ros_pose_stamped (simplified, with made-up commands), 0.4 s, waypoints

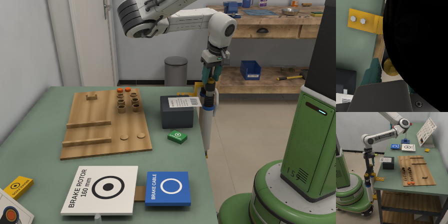R 241 -310 108, -1 -24 -97, -100 1 0, 41. Base. Camera 840 590 558, -36 -79 -49, -91 42 0
pose: {position: {x: 0.2411, y: -0.3098, z: 0.1078}, orientation: {x: 0.700, y: -0.704, z: 0.084, w: 0.088}}
gripper: {position: 0.0413}
base: {forward: 0.0000, left: 0.0000, turn_left: 0.000}

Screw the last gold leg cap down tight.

pose: {position: {x: 0.2430, y: -0.3087, z: 0.1079}, orientation: {x: 0.869, y: -0.479, z: 0.107, w: 0.059}}
gripper: {position: 0.0203}
base: {forward: -0.0005, left: 0.0000, turn_left: 0.000}
